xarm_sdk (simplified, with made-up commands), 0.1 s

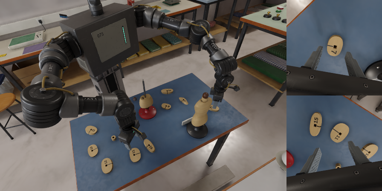R 480 -239 122, 0 0 -100, 34 -94 0, 67. L 640 303 54, 0 0 -100, 36 -93 0, 56. Base. Camera 834 -407 809, -56 44 -71, 70 71 -11
right.set_servo_cartesian([480.0, -238.5, 122.4, -179.7, 0.0, 19.8])
right.set_gripper_position(517)
left.set_servo_cartesian([639.8, 302.9, 53.9, -179.7, 0.1, 21.4])
left.set_gripper_position(431)
base.move(0.0, 0.0, 0.0)

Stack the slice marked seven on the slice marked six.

right.set_servo_cartesian([480.3, -238.5, 122.2, -179.8, 0.0, 19.7])
left.set_servo_cartesian([639.3, 302.1, 30.7, -179.7, 0.2, 21.3])
base.move(0.1, 0.0, 0.0)
